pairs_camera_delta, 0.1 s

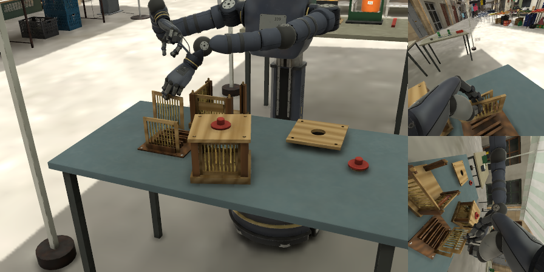R -139 -330 1730, -22 96 -18, 89 13 -43, 24, tips 15 27 124, 24 66 126, 7 66 125, -10 40 66, -21 39 59. L -136 -152 1623, -36 71 60, 49 -40 78, 2, tips 15 -37 125, 25 -53 126, 6 -55 125, -10 -41 59, -22 -41 53. Base. Camera 783, -5 -90 -44

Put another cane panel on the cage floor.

R: position x=+0 y=+0 z=-1 grip=-1 thumb thumb_x=+0 thumb_y=+0 thumb_z=+0 index index_x=+0 index_y=+0 index_z=+0 middle middle_x=+0 middle_y=+0 middle_z=+0 ring ring_x=+0 ring_y=+1 ring_z=-1 little little_x=+0 little_y=+0 little_z=+0 | L: position x=+18 y=-28 z=-5 rotation rx=+0.7 ry=+7.6 rz=+4.8 grip=-2 thumb thumb_x=+1 thumb_y=-9 thumb_z=-2 index index_x=-1 index_y=+5 index_z=-2 middle middle_x=+0 middle_y=+3 middle_z=-1 ring ring_x=+0 ring_y=+0 ring_z=+0 little little_x=+0 little_y=+0 little_z=+0 | base forward=+0 left=+0 turn_left=+0.0
